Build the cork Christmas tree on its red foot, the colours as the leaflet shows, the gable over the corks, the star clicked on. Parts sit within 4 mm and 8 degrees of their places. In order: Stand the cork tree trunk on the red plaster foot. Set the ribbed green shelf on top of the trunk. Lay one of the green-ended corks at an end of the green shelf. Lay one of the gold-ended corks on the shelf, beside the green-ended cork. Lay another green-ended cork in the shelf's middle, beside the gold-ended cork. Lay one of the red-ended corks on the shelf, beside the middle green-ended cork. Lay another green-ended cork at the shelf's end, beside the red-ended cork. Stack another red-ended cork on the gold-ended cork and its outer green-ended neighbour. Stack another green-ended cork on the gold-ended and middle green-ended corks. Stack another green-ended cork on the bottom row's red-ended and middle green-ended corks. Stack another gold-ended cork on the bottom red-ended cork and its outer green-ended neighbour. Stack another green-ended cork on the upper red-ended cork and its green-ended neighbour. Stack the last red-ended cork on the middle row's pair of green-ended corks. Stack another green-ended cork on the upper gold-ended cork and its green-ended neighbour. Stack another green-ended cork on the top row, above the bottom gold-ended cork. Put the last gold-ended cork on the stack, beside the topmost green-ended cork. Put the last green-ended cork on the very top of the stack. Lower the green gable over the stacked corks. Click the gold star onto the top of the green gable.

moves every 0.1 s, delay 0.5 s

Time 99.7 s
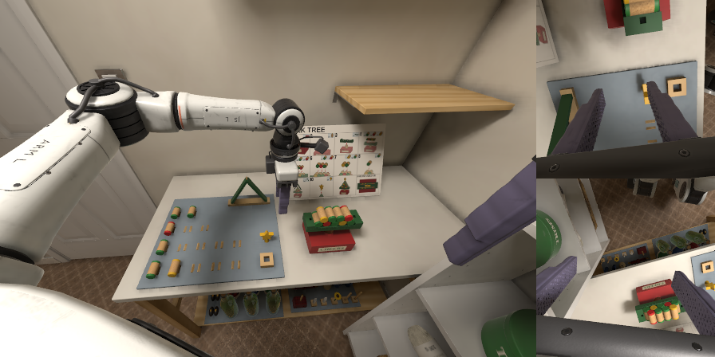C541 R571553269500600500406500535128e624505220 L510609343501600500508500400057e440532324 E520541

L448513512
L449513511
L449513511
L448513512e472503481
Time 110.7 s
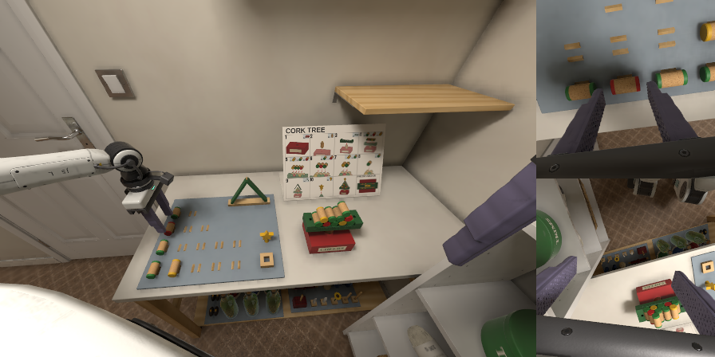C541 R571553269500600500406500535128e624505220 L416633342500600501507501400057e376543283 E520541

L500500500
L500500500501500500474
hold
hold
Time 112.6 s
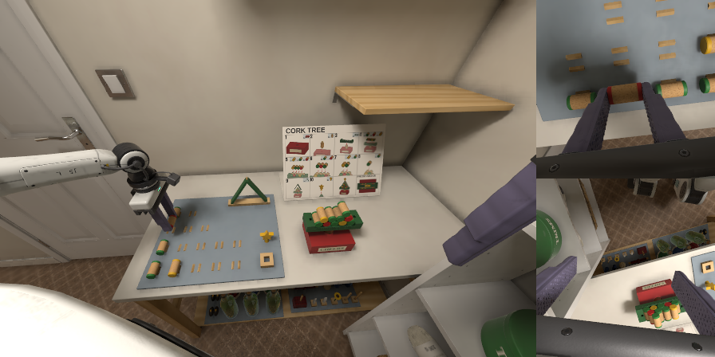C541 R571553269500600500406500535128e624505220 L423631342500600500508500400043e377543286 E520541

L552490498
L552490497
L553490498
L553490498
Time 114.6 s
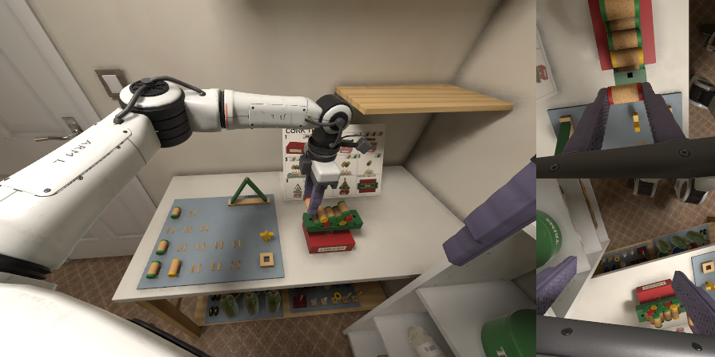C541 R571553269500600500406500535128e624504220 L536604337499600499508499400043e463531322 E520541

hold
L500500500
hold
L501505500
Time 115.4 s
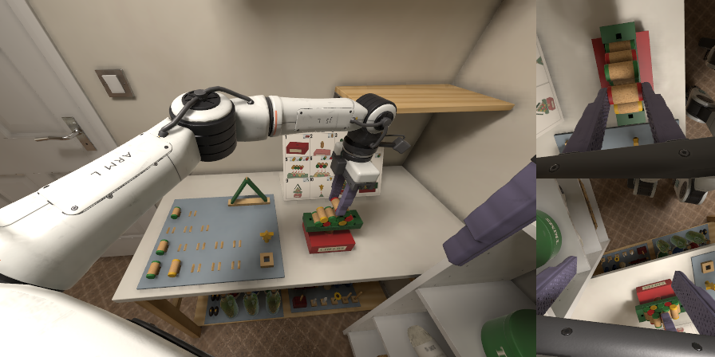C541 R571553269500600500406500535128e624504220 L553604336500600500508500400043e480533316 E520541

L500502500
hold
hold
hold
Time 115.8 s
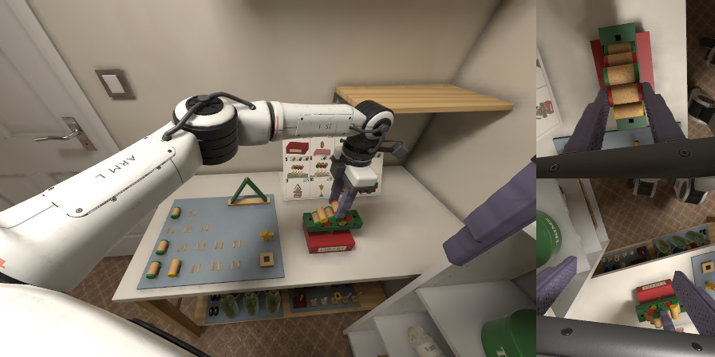C541 R571553269500600500406500535128e624504220 L553608336500600500507500400043e481535315 E520541

L500490500
L496481500
L482479498
L466483496500500500503
L454492496e450485515
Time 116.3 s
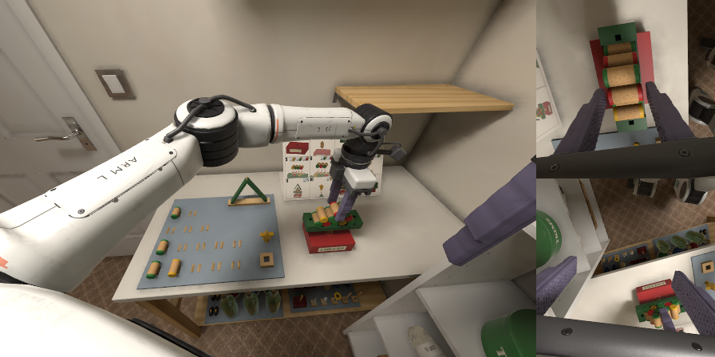C541 R571553269500600500406500535128e624504220 L553609336500600500507500400054e481536316 E520541

L449501495e447491513
L447508494
L448511494
L448512495
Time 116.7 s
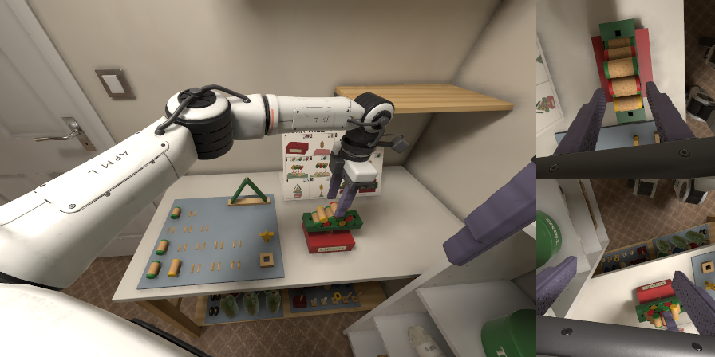C541 R571553269500600500406500535128e624504220 L549602336500600500507500400054e477532317 E520541

L448513495
L447514494
L448513494
L449513494
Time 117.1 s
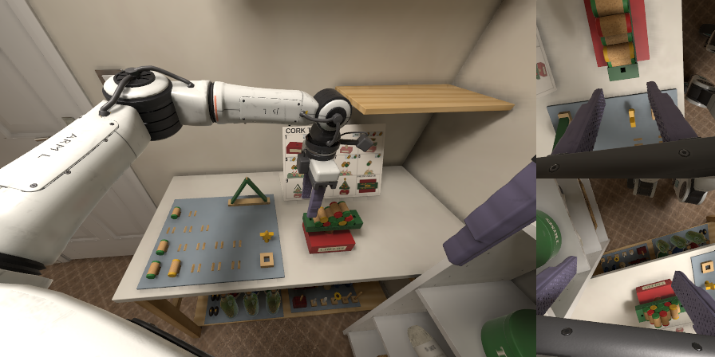C541 R571553269500600500406500535128e624505220 L529602334501600501507501400057e454528323 E520541

L449513494e454504485
L448513494
L448513495
L449513495
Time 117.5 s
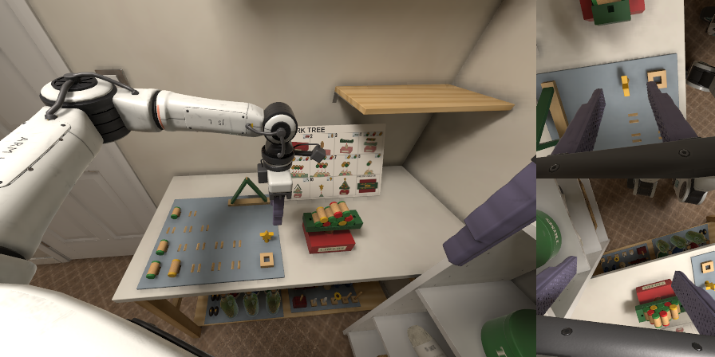C541 R571553269500600500406500535128e624505220 L506607331501600501507501400057e431530323 E520541

L449513495
L449512495
L449512494
L449513494
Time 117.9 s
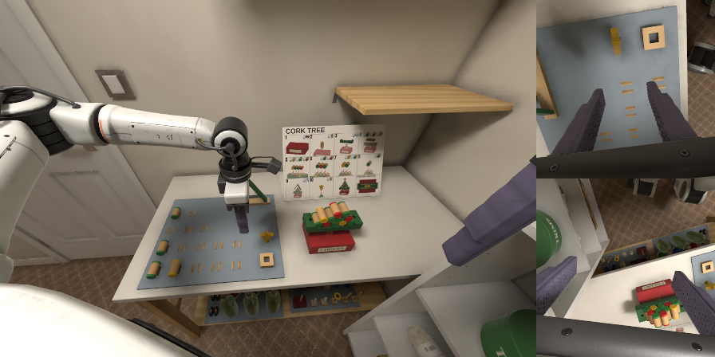C541 R571554269500600500406500535128e624505220 L481614329501600500507500400057e405535313 E520541

L449513495
L449513495
L449514495
L452515495
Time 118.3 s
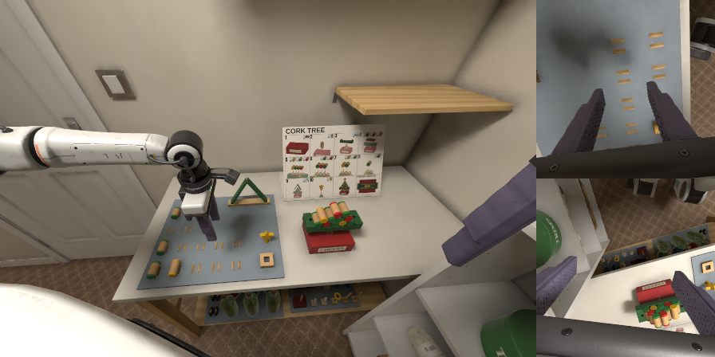C541 R571553269500600500406500535128e624505220 L461619327501600500507500400057e390538303 E520541

L457515495e488506466
L468514497e492505475
L481511499e496504487
L492506500
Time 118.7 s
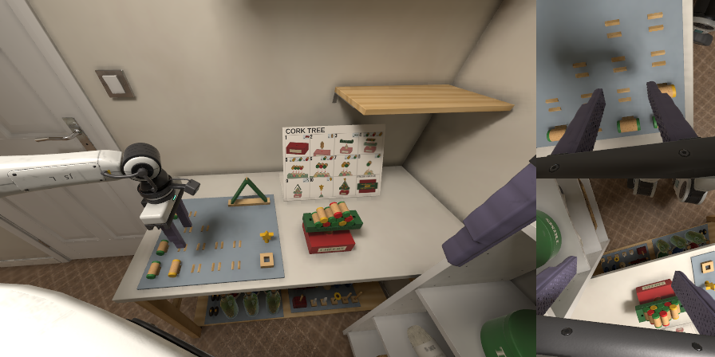C541 R571553269500600500406500535128e624505220 L439624324501600500507500400057e376543284 E520541

L497502500
hold
hold
L498508505
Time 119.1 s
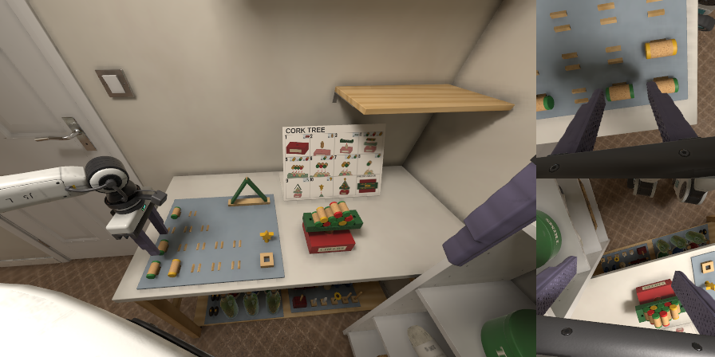C541 R571553269500600500406500535128e624505220 L420631323501600500507500400057e370545269 E520541

L497517509501499501500
L498523506
L499523502500500500500
L500514500
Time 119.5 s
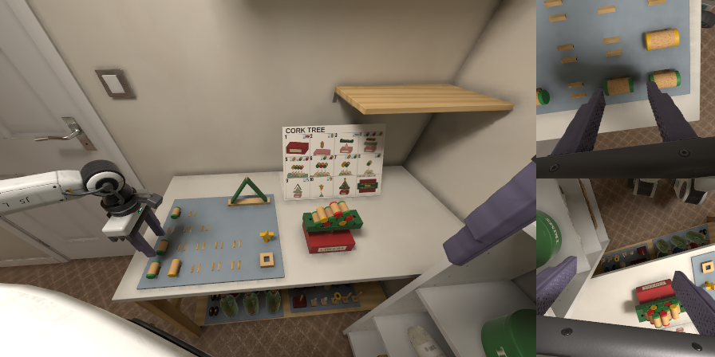C541 R571553269500600500406500535128e624504220 L418632322500600500507500400057e370545268 E520541

hold
L500500500
L500500501500500500474
hold
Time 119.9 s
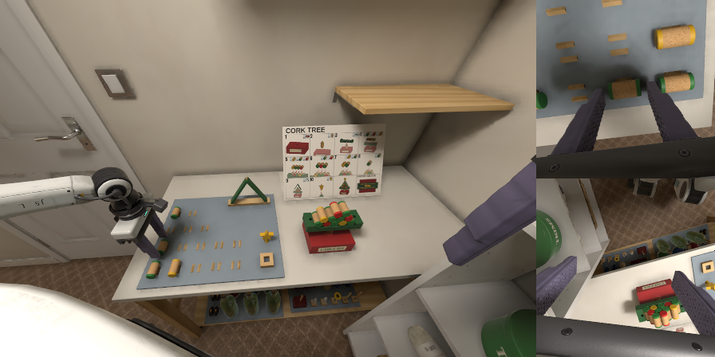C541 R571553269500600500406500535128e624504219 L417640325499600500508500400057e371545272 E520541

hold
hold
hold
hold
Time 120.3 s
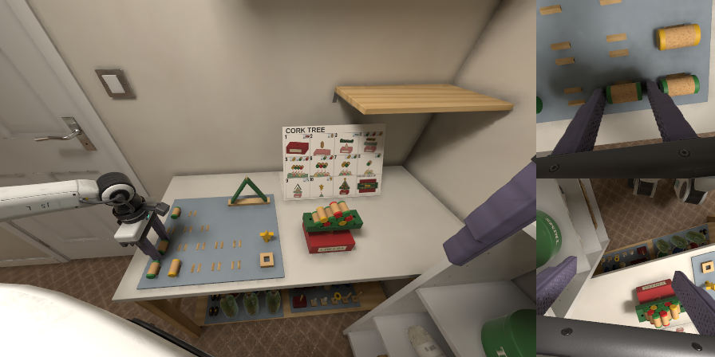C541 R571553269500600500406500535128e624504220 L417642325499600500508500400057e372545273 E520541

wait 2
L503491500
L509481500
L523477502
L537478503500500500500
L547480504
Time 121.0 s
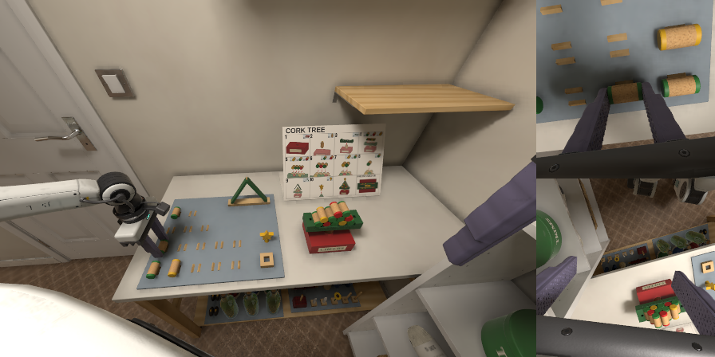C541 R571553269500600500406500535128e624504220 L417642325499600500508500400043e372545273 E520541

L551482504
Re500500501 L552484505e525489542
L552485505
L552486505
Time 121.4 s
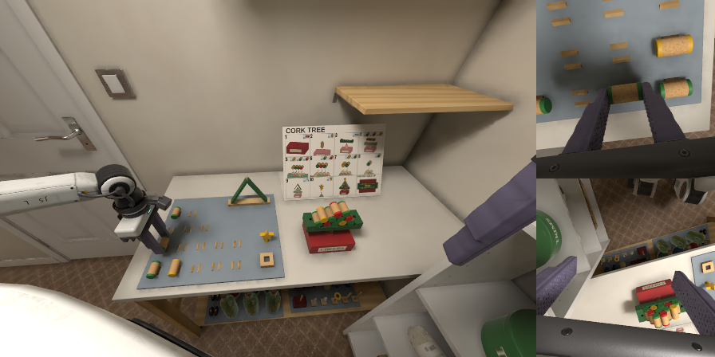C541 R571553269500600500406500535128e624504220 L422635326500600501508501400043e372544275 E520541

L553487504
L553487504
L552486504e541488531
L552486505
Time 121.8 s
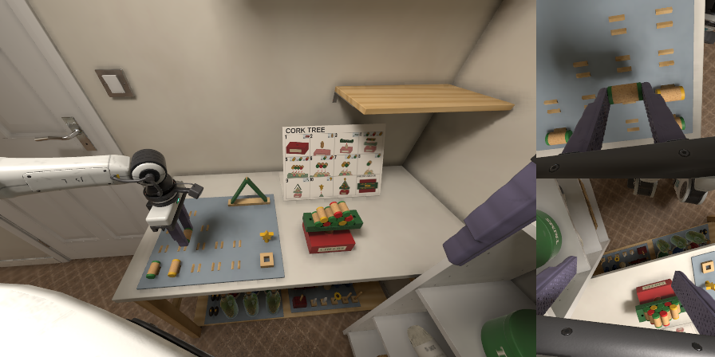C541 R571553269500600500406500535128e624505220 L446627327499600501508501400043e384540296 E520541

L553486505
L553487504
L553487504
L552486505
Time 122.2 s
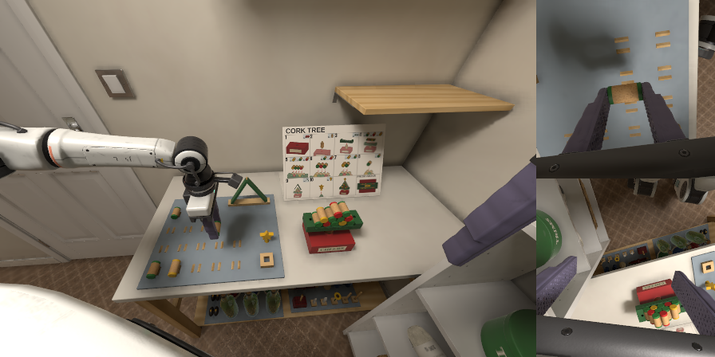C541 R571553269500600500406500535128e624505220 L467621329499600500508500400043e397537308 E520541

L552486505
L552487505e549493506
L553487505e550493502
L553487505e551496499
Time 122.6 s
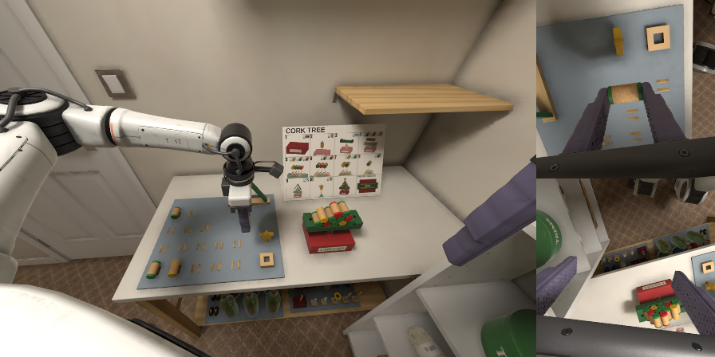C541 R571553269500600500406500535128e624505220 L493615331499600500508500400043e423533321 E520541

L552488504e549497495
L550489504
L547492505
L536497504
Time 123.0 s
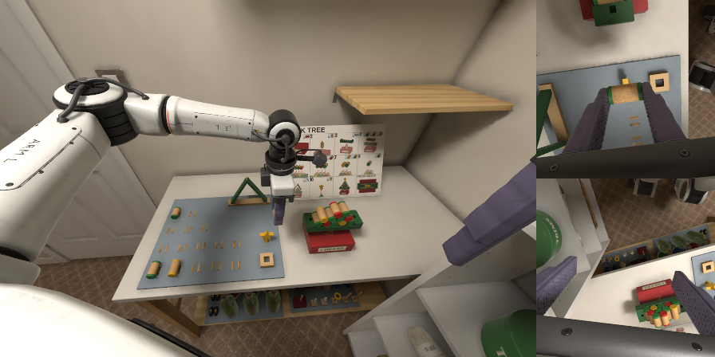C541 R571553269500600500406500535128e624505220 L513610333499600500508500400043e440531324 E520541

L523501502
L510502502
hold
hold
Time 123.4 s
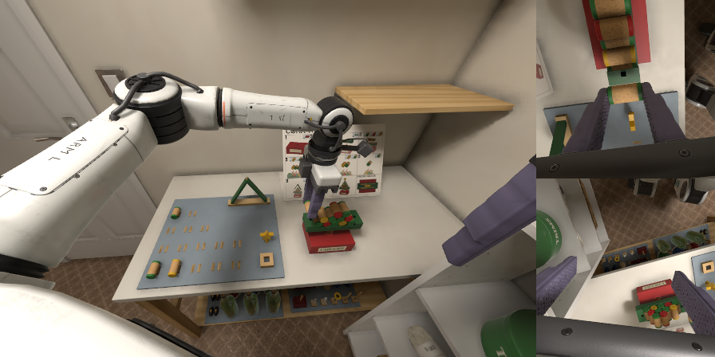C541 R571553269500600500406500535128e624505220 L538604335499600500508500400043e468530320 E520541

L500500500
hold
L500505500
L500510501
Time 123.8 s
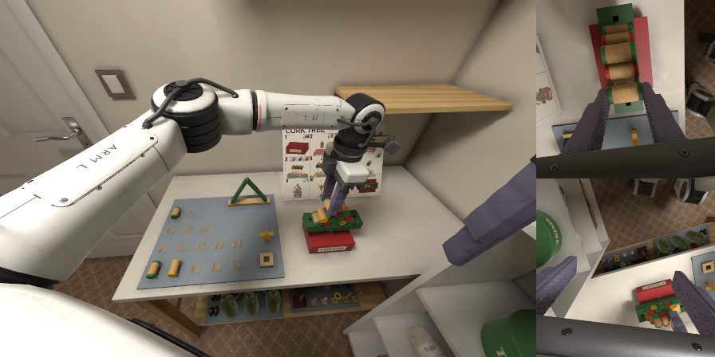C541 R571553269500600500406500535128e624505220 L547604335499600500508500400043e474531318 E520541

L500511501
L500510500500501500511
hold
L500502500
hold
